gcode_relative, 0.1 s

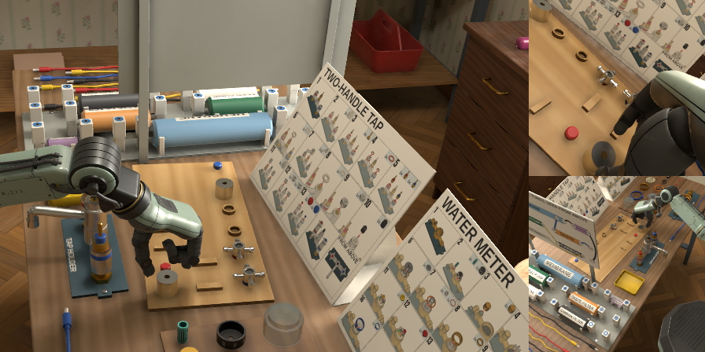R 590 39 67, -1 0 -100, 94 34 -1, 28, tips 19 23 149, 20 89 150, 8 52 90, -13 49 79. Base. Camera 620 -978 929, 10 83 -55, 99 -6 9

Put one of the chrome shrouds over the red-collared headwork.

G91 G1 X-0.1 Y0.0 Z-4.7 A0.0 B0.0 C0.0 S29.0
